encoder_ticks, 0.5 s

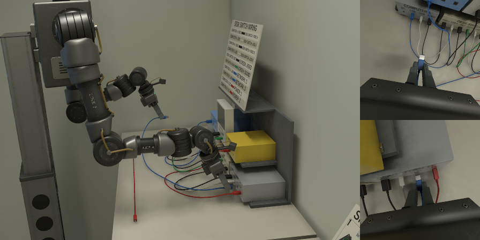R joints 4 5 5 91 -5 -70 13, 522 -339 845, 41 -9 -91, -21 -98 0, 13. L joints -4 0 -13 126 -11 -97 11, 428 163 983, 42 -8 -90, -20 -98 0, 13. Torso joints 927. Base. Camera -5 -1502 1486, 29 91 -29, 95 -31 -5
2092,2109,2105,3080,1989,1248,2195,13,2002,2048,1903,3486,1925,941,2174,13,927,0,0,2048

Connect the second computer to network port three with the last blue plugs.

2107,2111,2104,3059,1989,1255,2194,0,2003,2049,1902,3485,1924,941,2178,0,927,0,0,2048
